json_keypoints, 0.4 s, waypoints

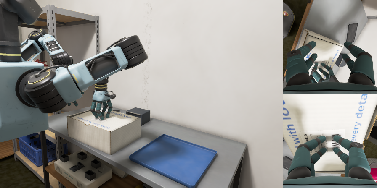R 399 -47 121, 2 0 -100, -100 -9 -2, 18, tips 18 -17 131, 19 17 131, -19 17 131, -19 -17 131. L 333 80 204, 44 29 -85, 71 47 52, 69, tips 19 43 131, 19 -43 131, -19 -43 131, -19 42 131. Base. Camera -147 -751 426, 75 62 -21, 64 -76 3
{"right": {"points": [396.0, -47.0, 241.5, 417.7, -45.0, 121.9, 380.0, -48.4, 121.1], "thumb": [18.2, -17.4, 130.6], "index": [18.6, 16.6, 131.1], "middle": [-18.6, 17.0, 131.1], "ring": [-18.6, -17.3, 130.7]}, "left": {"points": [280.7, 44.8, 305.9, 364.6, 100.7, 227.1, 301.3, 58.9, 180.4], "thumb": [18.6, 42.7, 131.3], "index": [18.6, -42.5, 131.5], "middle": [-18.6, -43.1, 131.0], "ring": [-18.6, 42.5, 131.3]}, "base": [0.0, 0.0, 0.000]}

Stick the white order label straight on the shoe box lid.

{"right": {"points": [401.3, -72.7, 279.6, 424.3, -70.1, 159.7, 379.2, -74.1, 159.6], "thumb": [18.9, -22.9, 131.4], "index": [18.6, 23.3, 131.1], "middle": [-18.6, 23.0, 131.1], "ring": [-18.6, -23.3, 130.9]}, "left": {"points": [280.3, 45.1, 305.7, 365.2, 100.5, 227.3, 301.4, 58.9, 180.1], "thumb": [18.6, 43.0, 131.3], "index": [18.6, -42.9, 131.4], "middle": [-18.6, -43.1, 131.5], "ring": [-18.6, 42.9, 131.3]}, "base": [-0.2, -0.2, 0.000]}
